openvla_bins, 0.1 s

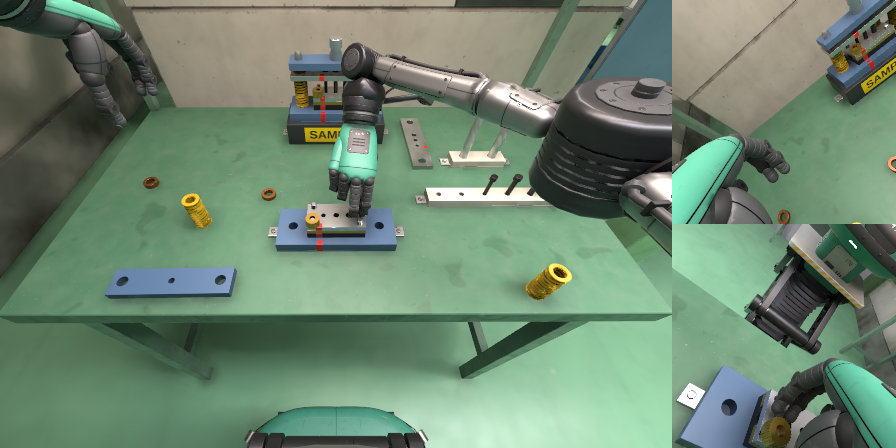R 42 -43 527, -4 63 77, -11 77 -63, 30, tips 15 24 125, 24 69 126, 6 69 125, -10 41 66, -21 40 59. L -286 -173 394, -1 63 78, 0 78 -63, 71, tips 15 -4 124, 24 -89 125, 6 -89 125, -10 -40 66, -21 -39 59. Base. Head 0 44. Camera 462, 0 -62 -79

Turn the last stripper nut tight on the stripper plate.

128 128 127 128 100 93 80 128 128 128 128 128 128 128 128 128 128 128 128 128 128 128 128 128 128 128 128 128 187 128 128 128 128 128 128 128 128 128 128 128 128 128 128 128 128 128 128 128 128
